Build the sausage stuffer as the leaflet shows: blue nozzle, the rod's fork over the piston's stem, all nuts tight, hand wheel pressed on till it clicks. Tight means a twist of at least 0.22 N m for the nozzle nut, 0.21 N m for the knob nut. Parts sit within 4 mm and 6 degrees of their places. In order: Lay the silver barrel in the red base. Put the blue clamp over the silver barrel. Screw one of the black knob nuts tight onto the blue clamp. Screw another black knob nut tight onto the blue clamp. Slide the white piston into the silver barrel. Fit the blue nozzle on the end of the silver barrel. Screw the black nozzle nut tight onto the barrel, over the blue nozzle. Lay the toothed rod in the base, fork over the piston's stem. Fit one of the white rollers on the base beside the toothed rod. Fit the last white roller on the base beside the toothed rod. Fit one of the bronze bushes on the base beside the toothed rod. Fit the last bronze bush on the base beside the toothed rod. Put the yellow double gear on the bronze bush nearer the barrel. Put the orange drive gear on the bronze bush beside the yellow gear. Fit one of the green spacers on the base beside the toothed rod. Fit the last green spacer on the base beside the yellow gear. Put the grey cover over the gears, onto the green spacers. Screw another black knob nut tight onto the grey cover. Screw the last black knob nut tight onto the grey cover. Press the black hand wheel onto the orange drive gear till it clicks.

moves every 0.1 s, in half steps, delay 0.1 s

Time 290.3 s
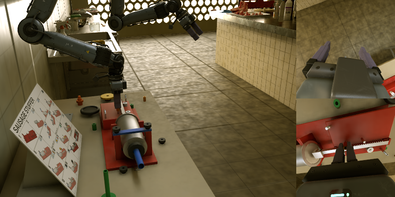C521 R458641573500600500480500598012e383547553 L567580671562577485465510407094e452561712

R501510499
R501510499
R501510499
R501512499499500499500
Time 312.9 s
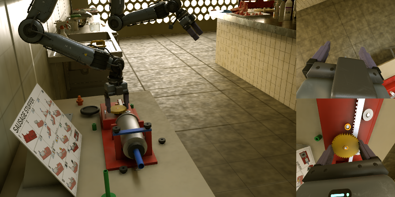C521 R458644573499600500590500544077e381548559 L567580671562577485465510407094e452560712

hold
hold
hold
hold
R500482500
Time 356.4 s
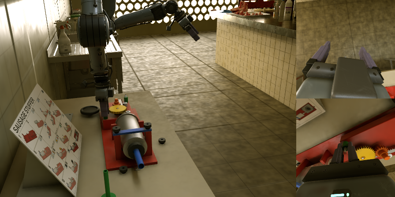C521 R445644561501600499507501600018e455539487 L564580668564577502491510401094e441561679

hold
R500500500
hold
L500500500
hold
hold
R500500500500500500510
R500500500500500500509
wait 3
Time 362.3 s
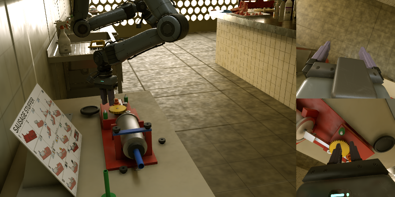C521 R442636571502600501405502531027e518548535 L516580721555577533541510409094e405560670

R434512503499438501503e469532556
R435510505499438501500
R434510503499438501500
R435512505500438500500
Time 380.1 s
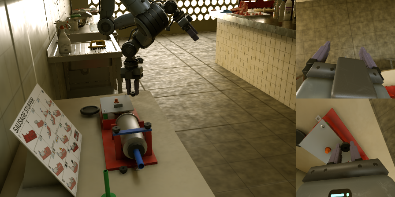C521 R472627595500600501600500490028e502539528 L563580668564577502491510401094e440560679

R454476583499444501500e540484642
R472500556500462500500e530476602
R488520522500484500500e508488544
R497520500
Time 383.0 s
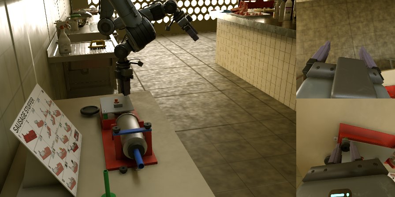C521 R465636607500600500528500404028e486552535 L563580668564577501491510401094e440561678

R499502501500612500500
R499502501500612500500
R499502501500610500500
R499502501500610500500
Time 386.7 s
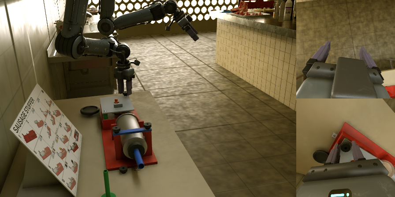C521 R465637608500600500592500461038e424559538 L562580668564577502491510401094e440561679

R503500497500394500500
R500500500500390500500
R499500499500390500500
R501500499501392501500
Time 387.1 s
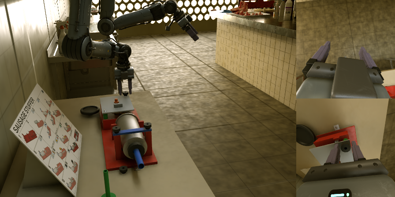C521 R465637607500600500590500543038e432560529 L563580668564577502491510401094e440561679

R500500500501392501500
R500500500500392500500
R500500500500392500500
R500500500500392500500
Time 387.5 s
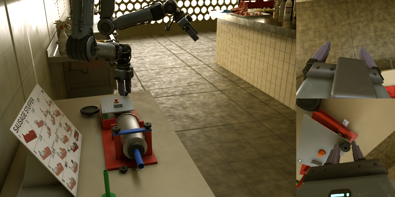C521 R465637607501600500528500596038e437560525 L563580668564577502491510401094e440561679

R500500500501392501500
R501500501501392501500
R499500501500392500500
R500500500500392500500e531502499
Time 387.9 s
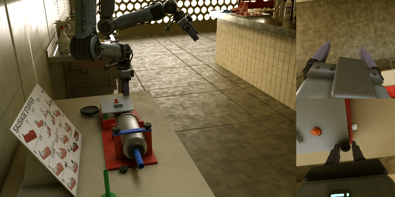C521 R465637608501600501457500590038e442559523 L563580668564577502491510401094e440561679

R500500500499392501500
R500500500499392501500
R499500501500392500500
R500500500500392500500
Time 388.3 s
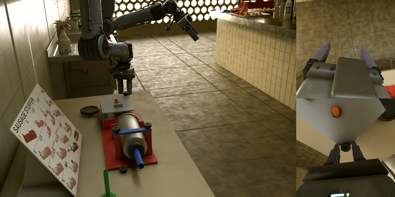C521 R465637607501600500404500529038e449560524 L563580668564577502491510401094e440561679

R501500501500392500500
R500500503499392501500
R500500500499392501500e559496519
R500500500500392500500
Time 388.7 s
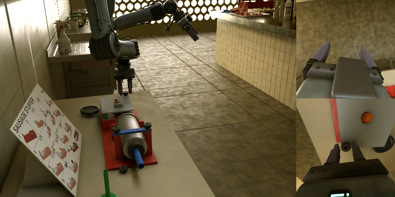C521 R465637608500600501421501439038e461559527 L563580668564577502491510401094e440561679

R501500499500392500500
R500500500499392501500
R500500500499392501500
R500500500500392500500
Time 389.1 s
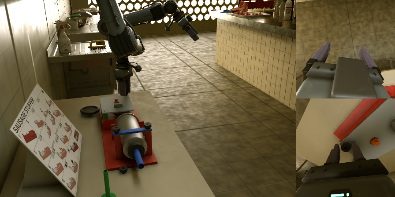C521 R465637608500600500492500400038e477555532 L563580669564577502491510401094e440561679

R500500500500392500500
R499500501500392500500
R500500500500392500500
R500500500499392501500
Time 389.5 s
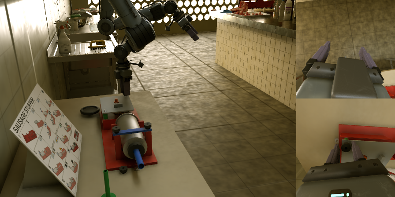C521 R465637607501600501561500421038e493548538 L563580668564577502491510401094e440561679

R500500500499392501500
R500500500500392500477
R500500500500392500500
R500498500500398500500
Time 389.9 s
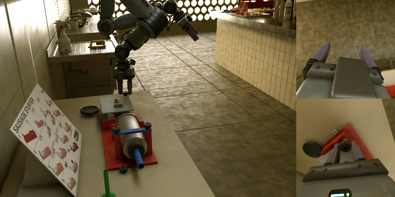C521 R465637607500600500600500492036e504540548 L563580668564577502491510401094e440561679

R501498501500438500500
hold
hold
hold
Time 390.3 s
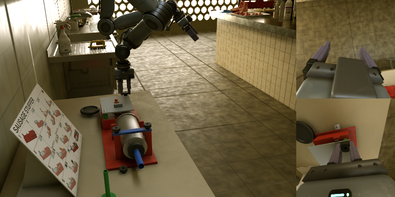C521 R465637607500600500598500519027e507537552 L562580668564577502491510401094e440561679

R501498501500548500500
R501498501500594500500
R500498500500608500500
R500498500501610501500
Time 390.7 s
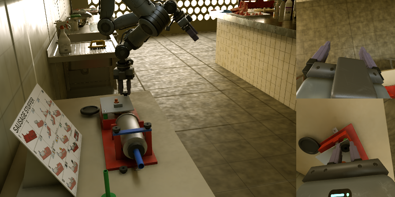C521 R465637607500600500589500455027e500543545 L563580668564577502491510401094e440561679

R500498500501610501500
R500498500501608501500
R500498500501608501500
R499498501501610501500
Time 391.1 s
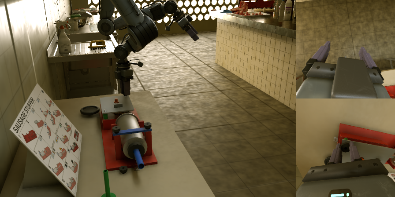C521 R465637607500600500536500407027e488551536 L563580668564577502491510401094e440561678

R499498501500610500500
R499498501501608501500
R499498501501608501500
R500498503500610500500
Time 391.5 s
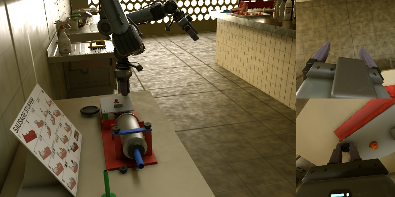C521 R465637607500600500455500411027e473557530 L563580668564577501491510401094e440561678

R500498503500610500500
R500498503501608501500
R500498503501608501500
R500498503500608500500
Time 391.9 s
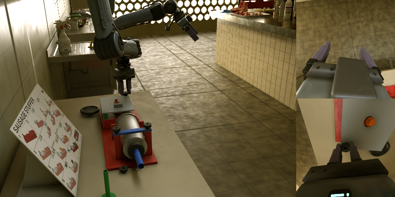C521 R465637607500600500403500474027e457560526 L562580668564577501491510401094e440561678

R500498503500610500500
R500498503500610500500
R500498503501608499500
R501498501501608499500
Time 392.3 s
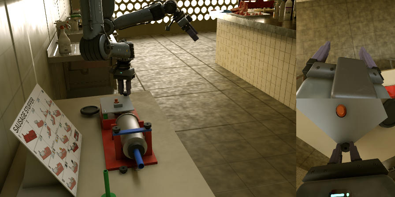C521 R465637607500600500422500563027e447560523 L562580668564577502491510401094e440561678

R503498503500608500500
R503498503500608500500
R501498501501608499500
R501498501500608500500
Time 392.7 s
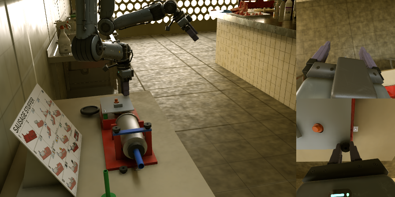C521 R465637607500600500484500599027e440559523 L562580668564577502491510401094e440561679

R501498501500608500500
R503498500500608500500
R503498500500608500500
R503498500500608500500
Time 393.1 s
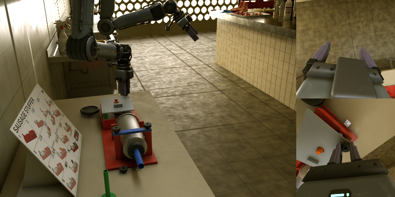C521 R465637608500600500571500571027e435560526 L562580668564577502491510401094e440561679

R503498500500610500500
R501498499500610500500e481500520
R501498499500608500500
R501496499500608500512
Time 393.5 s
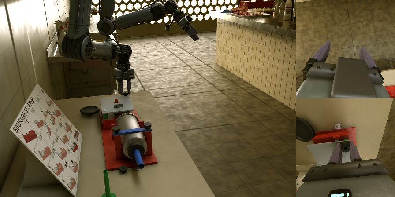C521 R465637608500600500600500505027e430560532 L563580668564577502491510401094e440561679

R501496499500608500500
R500496500500600500500
R499498499500562500500
R497500500500520500500
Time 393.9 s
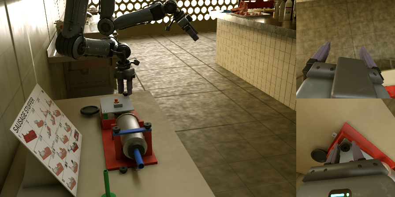C521 R465637608500600501580500440039e422559540 L563580668564577502491510401094e440561679

hold
hold
hold
hold
hold
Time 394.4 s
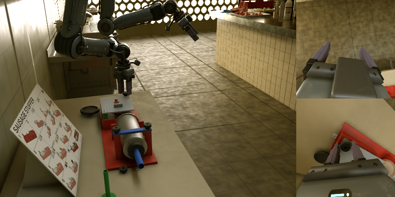C521 R465637607500600500580500440039e422559540 L563580668564577502491510401094e440561679

R500502500
R499504499499492501500
R499502501499456501500e529506475
R501500501500416500500
R501500496500396500500
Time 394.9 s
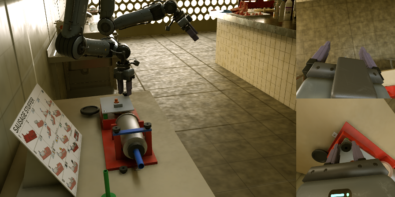C521 R465637608500600500595500469039e427560536 L563580668564577502491510401094e440561679

R499500499500392500500
R499500501500394500500
R500500500501396501500
R500500500501396501500
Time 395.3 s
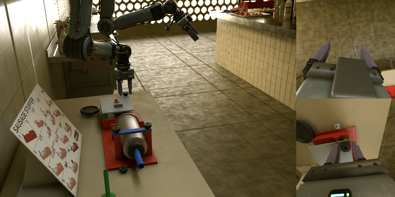C521 R465637607500600499587500549039e434560528 L563580668564577502491510401094e440561679

R500500500501394501500
R500500500500396503500
R500500500499396501500
R500500500500394500500
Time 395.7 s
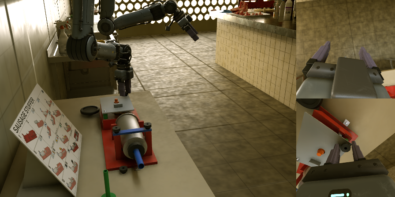C521 R465637607500600499525501597039e438560525 L563580668564577502491510401094e440561679

R500500500501396501500
R500498500500396503500
R501498501501396501500
R501500501501396501500e531502502
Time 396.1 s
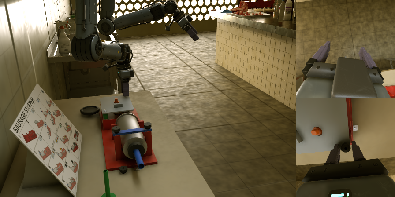C521 R465637608500600500447500585039e443559523 L563580668564577502491510401094e440561679

R499502499499394501500
R500500500499394501500
R499500501501396501500
R500500503501396501500
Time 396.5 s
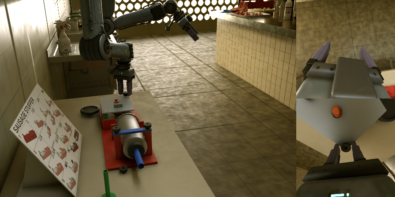C521 R465637607500600500402500519039e451560524 L562580668564577502491510401094e440561679

R503500500499396501500
R499500501499394501500
R499500501500394500500
R501500499500396500500
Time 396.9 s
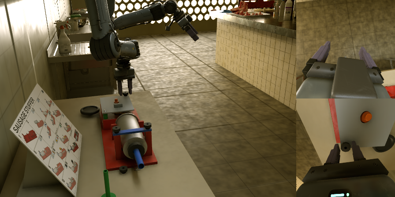C521 R465637608500600500419500442039e463559528 L563580668564577502491510401094e440561679

R501500499499396501500
R499500501499396501500
R499500501499396501500
R500500500499396501500
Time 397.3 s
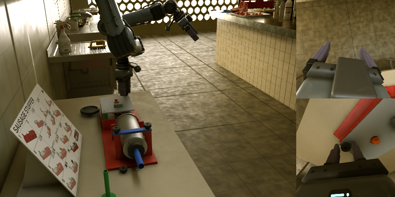C521 R465637608500600500476500403039e478555533 L563580668564577502491510401094e440561679

R500500500501396501500
R500500500501394501500
R501500499499394501500
R501500501499396501500
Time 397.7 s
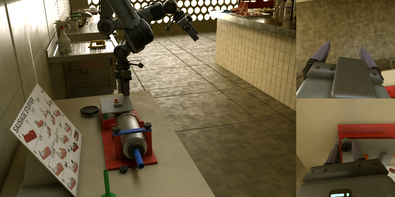C521 R465637607500600500563499422039e493548539 L563580668564577502491510401094e440561679

R500500500500396500477
R500500500501394501500
R500500500500402503500
R500498500499440501500
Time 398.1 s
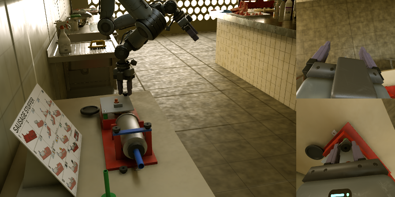C521 R465637607500600500599500489035e503540548 L563580668564577502491510401094e440561679

hold
hold
hold
hold
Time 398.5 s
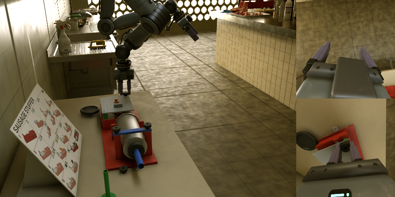C521 R465637607500600499600500498028e504540549 L563580668564577502491510401094e440561679

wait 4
R500498500500544500500
R500498500500590500500
R500498500500606500500
R499498501500606500500
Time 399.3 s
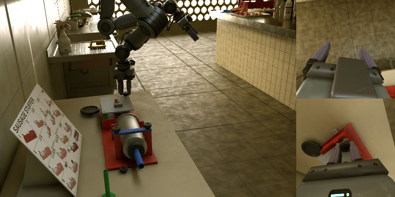C521 R465637607500600500584500446028e498545543 L563580668564577502491510401094e440561679

R499498501500606500500
R499498501500606500500
R499498501499606499500
R499496501499606499500
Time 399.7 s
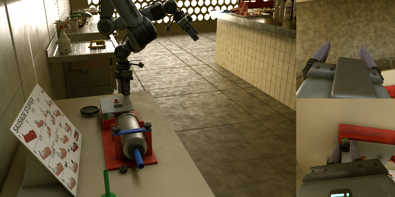C521 R465637607500600500519500402028e485552535 L563580668564577501491510401094e440561678

R499496501500606500500
R499496501500606500500
R499496501500606500500
R499496501500606500500
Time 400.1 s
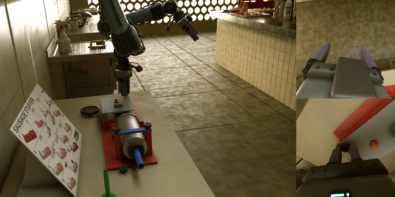C521 R465637607500600500442500419028e470557530 L563580668564577502491510401094e440561678

R499496501500606500500
R499496501500604500500
R499496501500604500500
R499496501500606500500
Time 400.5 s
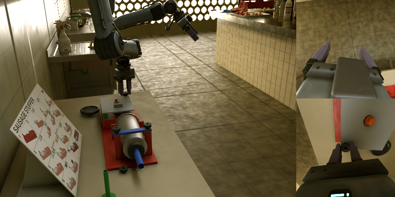C521 R465637607500600500401500486028e456560526 L563580668564577501491510401094e440561678

R499496501500608500500
R499496501499606499500
R499496501499606499500
R499496501500606500500
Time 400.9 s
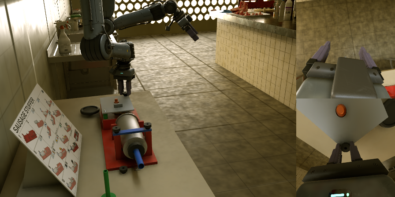C521 R465637607500600499422500562028e446560524 L563580668564577502491510401094e440561679

R500496500500606500500
R500496500500606500500
R500496500500606500500
R500496500499606499500
